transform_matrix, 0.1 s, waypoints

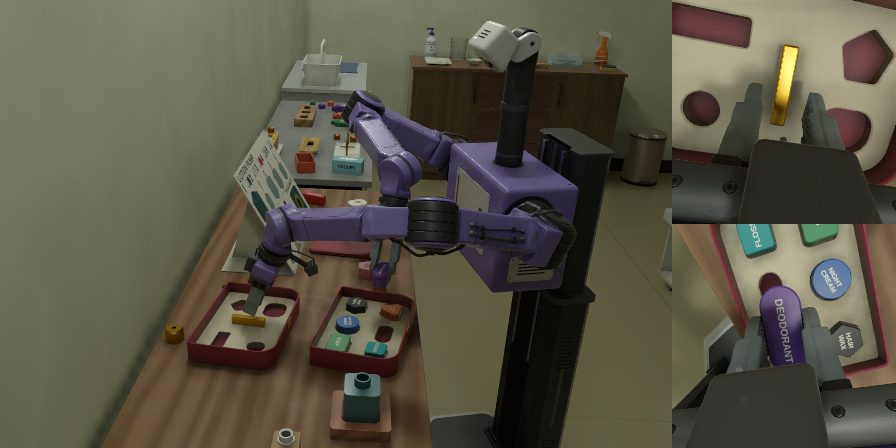R 363 114 948, 21 32 -93, 85 -53 1, 31. L 640 74 858, 32 -12 -94, -36 -93 0, 35. Base. Camera 724 1369 1617, -18 -90 -40, -98 19 3
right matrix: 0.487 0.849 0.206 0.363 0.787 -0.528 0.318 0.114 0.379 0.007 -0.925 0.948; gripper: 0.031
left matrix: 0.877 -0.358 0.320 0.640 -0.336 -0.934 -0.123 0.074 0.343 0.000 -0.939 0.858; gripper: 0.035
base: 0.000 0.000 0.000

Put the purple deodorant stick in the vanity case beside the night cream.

right matrix: 0.401 0.901 0.164 0.358 0.831 -0.433 0.349 0.142 0.385 -0.004 -0.923 0.864; gripper: 0.022
left matrix: 0.877 -0.358 0.320 0.640 -0.337 -0.934 -0.122 0.073 0.342 0.000 -0.940 0.858
base: 0.001 0.000 0.000
